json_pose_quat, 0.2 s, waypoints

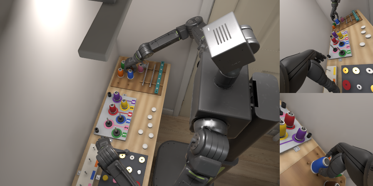R 482 -348 118, 0 0 -100, 98 19 0, 18, tips 12 17 104, 13 59 105, 6 36 58, -8 34 52, -17 33 47. L 451 187 196, 0 0 -100, -57 82 0, 81, tips 13 10 103, 18 -89 104, 3 -89 105, -11 -90 102, -24 -88 86. Base. Camera 236 504 1201, 12 -54 -83, -98 -21 0
{"right": {"position": [0.482, -0.348, 0.118], "rotation": [0.001, 0.638, 0.770, -0.001], "gripper": 0.018, "thumb": [0.012, 0.017, 0.104], "index": [0.013, 0.059, 0.105], "middle": [0.006, 0.036, 0.058], "ring": [-0.008, 0.034, 0.052], "little": [-0.017, 0.033, 0.047]}, "left": {"position": [0.451, 0.187, 0.196], "rotation": [0.001, 0.301, -0.954, -0.002], "gripper": 0.081, "thumb": [0.013, 0.010, 0.103], "index": [0.018, -0.089, 0.104], "middle": [0.003, -0.089, 0.105], "ring": [-0.011, -0.090, 0.102], "little": [-0.024, -0.088, 0.086]}, "base": [0.000, 0.000, 0.000]}

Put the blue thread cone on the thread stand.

{"right": {"position": [0.479, -0.242, 0.149], "rotation": [-0.001, 0.570, 0.821, 0.000], "gripper": 0.004, "thumb": [0.013, 0.030, 0.102], "index": [0.014, 0.048, 0.103], "middle": [0.006, 0.036, 0.054], "ring": [-0.008, 0.034, 0.050], "little": [-0.017, 0.033, 0.045]}, "left": {"position": [0.452, 0.188, 0.196], "rotation": [0.000, 0.302, -0.953, -0.001]}}
